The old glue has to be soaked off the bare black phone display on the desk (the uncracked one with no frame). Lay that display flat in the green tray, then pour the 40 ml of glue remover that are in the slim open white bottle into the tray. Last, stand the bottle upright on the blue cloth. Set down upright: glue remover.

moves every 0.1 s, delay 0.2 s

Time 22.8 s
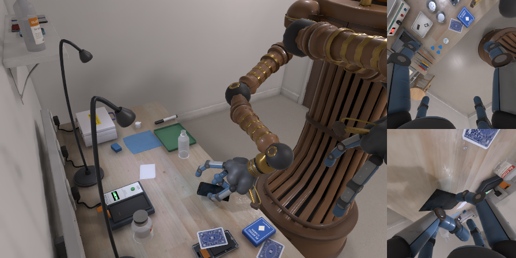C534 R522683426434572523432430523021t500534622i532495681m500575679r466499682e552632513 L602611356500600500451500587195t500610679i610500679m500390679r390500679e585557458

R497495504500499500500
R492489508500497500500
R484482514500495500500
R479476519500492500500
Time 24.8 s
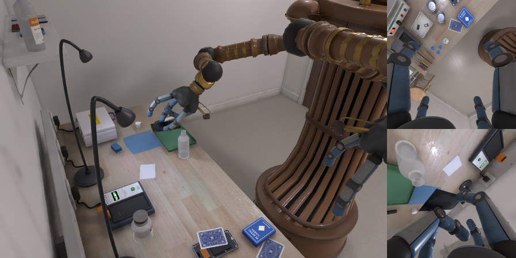C534 R472654495434572480431431479021t500534622i532495681m500575679r466499682e525624611 L602611357500600500451500587195t500610679i610500679m500390679r390500679e585557458

R500527545500494500500
R509535540500495500500
R517540533500496500500e530526537
R520541528500497500500e529524530
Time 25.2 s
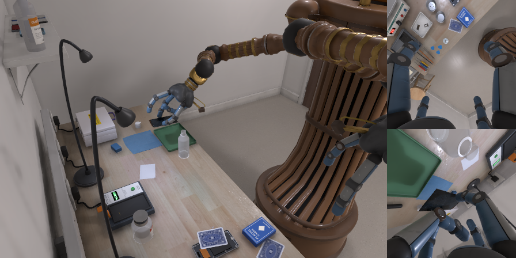C534 R471665514436572473434431472021t500534622i532495681m500575679r466499682e536632634 L602611357500600500451500587195t500610679i610500679m500390679r390500679e585557458

R519537523e526522524
R516531518500499499500
R512521513
R508513508501499499500
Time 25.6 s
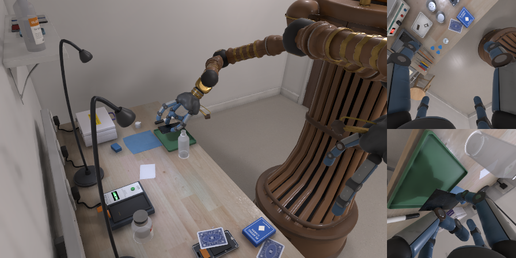C534 R479682525437572471435430470021t500534622i532495681m500575679r466499682e549642646 L602611357500600500451500587195t500610679i610500679m500390679r390500679e585557458

R504506504
R502501501
R501499500500500500500
hold
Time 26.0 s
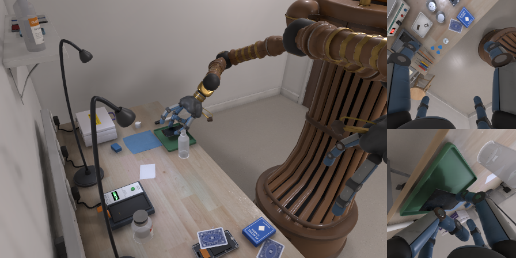C534 R481686527438573471434431469021t500534622i532495681m500575679r466499682e551644648 L602611357500600500451500587195t500610679i610500679m500390679r390500679e585557458

R501499500
R501504499
R501510498
R500514497
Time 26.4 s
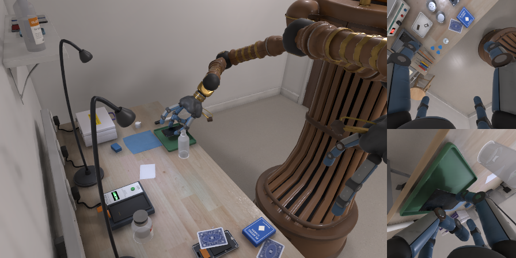C534 R481686527438572471434431469021t500534622i532495681m500575679r466499682e552644648 L602611357500600500451500587195t500610679i610500679m500390679r390500679e585557458

R500515498e502506497
R501512499500500501500e502505498
R501508500e501504498
R502504500
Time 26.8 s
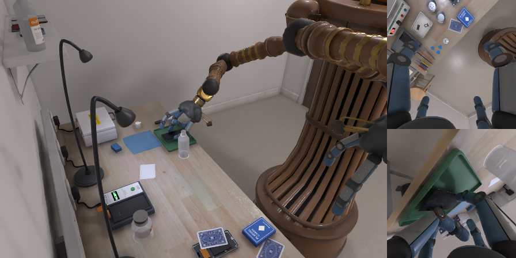C534 R480693526437572471435431469021t500534622i532495681m500575679r466499682e553647647 L602611357500600500451500587195t500610679i610500679m500390679r390500679e585557458

hold
hold
hold
Ri510500500r490500500
Ri508500499r492500499
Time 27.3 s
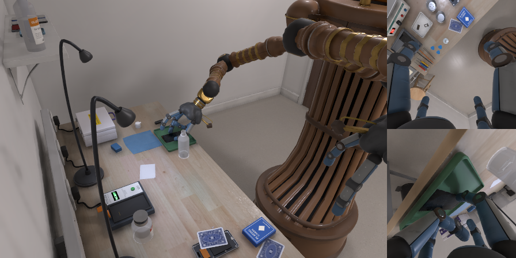C534 R480694526437572471435431469021t500534622i532496681m500575679r466499682e553648647 L602611357500600500451500587195t500610679i610500679m500390679r390500679e585557458

Ri508500499r492500499
R501499499i509501499r491500499
Ri509503500r494501499
Ri507503500r496501499
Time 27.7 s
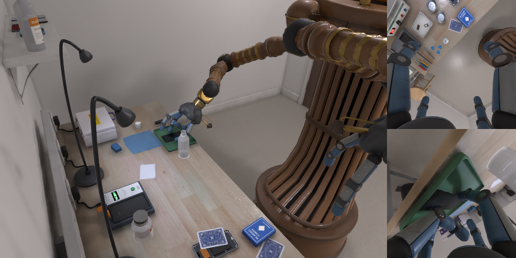C534 R480694526437572471435431469021t500534622i540496679m500575679r457499681e553648647 L602611357500600500451500587195t500610679i610500679m500390679r390500679e585557458

hold
Rr499500499
hold
hold
Ri500501500
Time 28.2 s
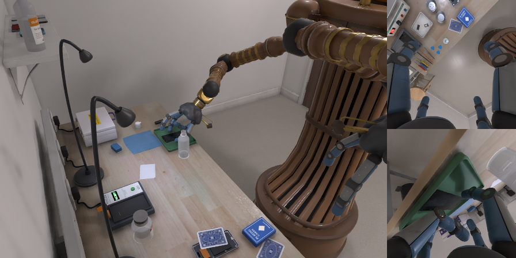C534 R480694526437572471435431469021t500534622i547499679m500575679r453500679e553648647 L602611357500600500451500587195t500610679i610500679m500390679r390500679e585557458

hold
R501499499
R502499498
hold
hold
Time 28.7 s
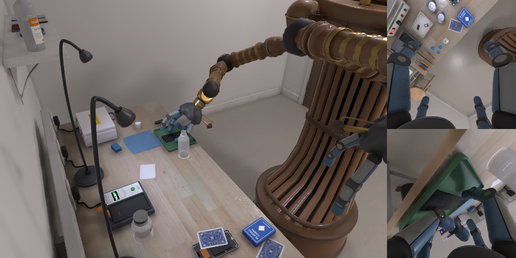C534 R480694526437572471435431469021t500534622i547500679m500575679r453500679e553648647 L602611357500600500451500587195t500610679i610500679m500390679r390500679e585557458

hold
Ri503500500r498500500
hold
hold
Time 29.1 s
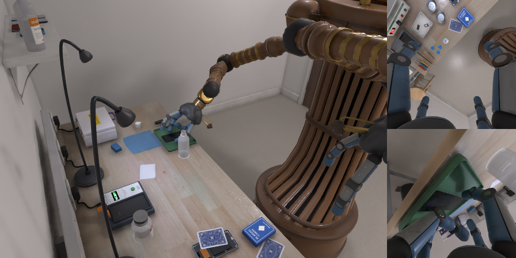C534 R480694526437572471435431469021t500534622i548500679m500575679r452500679e553648647 L602611357500600500451500587195t500610679i610500679m500390679r390500679e585557458

hold
hold
hold
hold
hold
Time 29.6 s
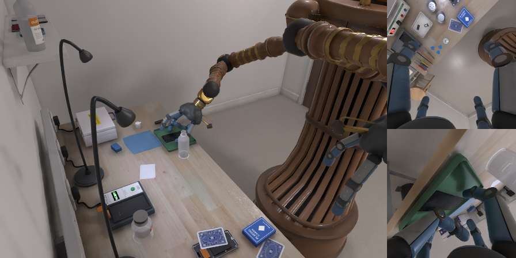C534 R480694526437572471435431469021t500534622i550500679m500575679r451500679e553648647 L602611357500600500451500587195t500610679i610500679m500390679r390500679e585557458

hold
R501491500
R504482499500499501500
R513473497499498502500
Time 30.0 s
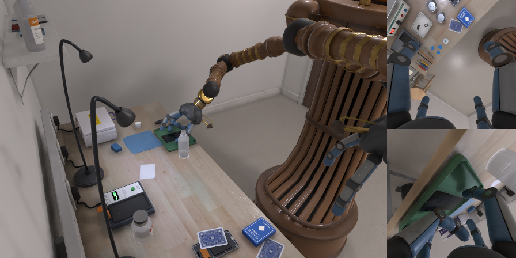C534 R480693526437572471435431469021t500534622i550500679m500575679r451500679e553647647 L602611357500600500451500587195t500610679i610500679m500390679r390500679e585557458

R523466495498498503500e497491504
R534460492498497504500e496491503
R541457487498496505500e495494499
R540460476497495506500e490498488
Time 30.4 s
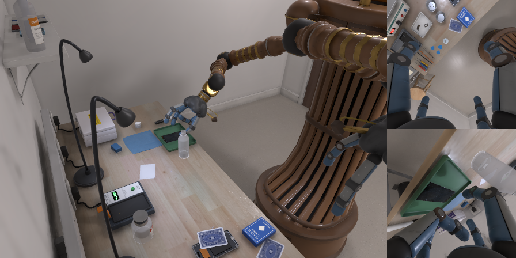C534 R489679524435569467439427469021t500534622i550500679m500575679r451500679e552644649 L602611357500600500451500587195t500610679i610500679m500390679r390500679e585557458

R534467464496494507500e484502477
R522479459496494507500e482506470
R511490460497495506500e484508470
R504497469497497504500e489506477
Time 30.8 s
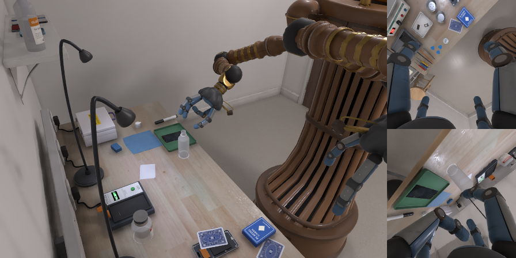C534 R503665510432560458449420468021t500534622i550500679m500575679r451500679e547644641 L602611357500600500451500587195t500610679i610500679m500390679r390500679e585557458

R501499481498498503500e494504486
R501499491
hold
hold
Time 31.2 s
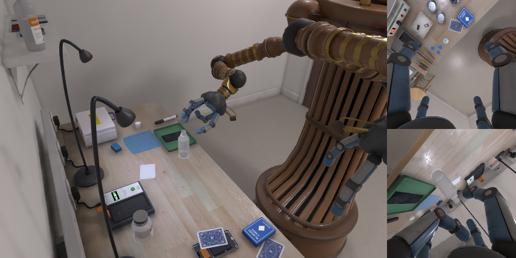C534 R504664501431556455453417468021t500534622i550500679m500575679r451500679e543646634 L602611357500600500451500587195t500610679i610500679m500390679r390500679e585557458

L501500500
R501500500
R498504498
R494509494
R489516490
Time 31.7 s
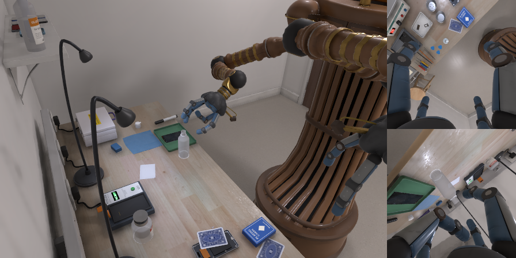C534 R503664500431556454453417469021t500534622i550500679m500575679r451500679e543647634 L602611357500600500451500587195t500610679i610500679m500390679r390500679e585557458

R485520488
R486520489e500506493
R489518491e499504494
R493514493
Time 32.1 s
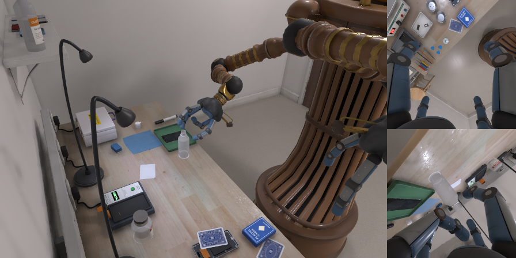C534 R498672496431556455453417469021t500534622i550500679m500575679r451500679e544650630 L601611357500600500451500587195t500610679i610500679m500390679r390500679e585557458

R495509496
R498504498
hold
hold
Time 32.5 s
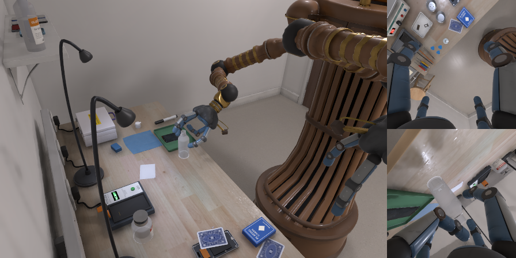C534 R494678493431556454453417469021t500534622i550500679m500575679r451500679e544651629 L601611357500600500451500587195t500610679i610500679m500390679r390500679e585557458

hold
Ri492500502r508500502
hold
Ri483500495r517500495
Ri482500494r518500494
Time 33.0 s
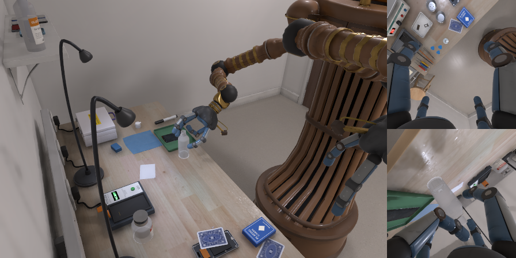C534 R494678493431556454453417469021t500534622i547500681m500575679r454500681e544651629 L601611357500600500451500587195t500610679i610500679m500390679r390500679e585557458

Ri482500493r518500493
Ri486500495r514500495
Ri484500493r516500493
Rr516500492
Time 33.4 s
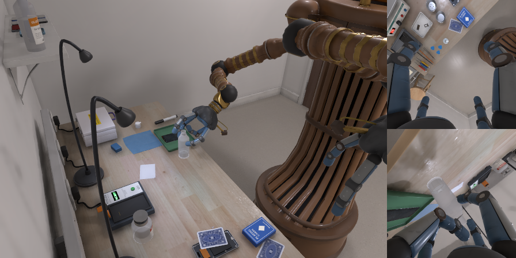C534 R494678493431556454453417469021t500534622i532500677m500575679r469500676e544651629 L601611357500600500451500587195t500610679i610500679m500390679r390500679e585557458

hold
hold
hold
R500494501498501499500
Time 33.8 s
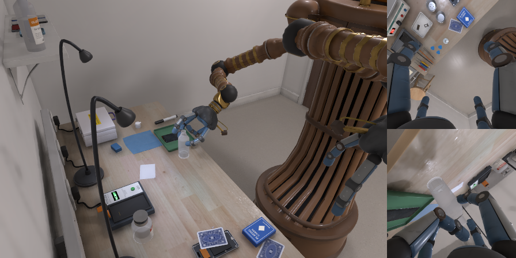C534 R494678493431556454453417469021t500534622i532500677m500575679r470500676e544651629 L601611357500600500451500587195t500610679i610500679m500390679r390500679e585557458

R499488502496503498500
R497481504492506496500
R496478506489510494500
R495483509484514491500e513520496
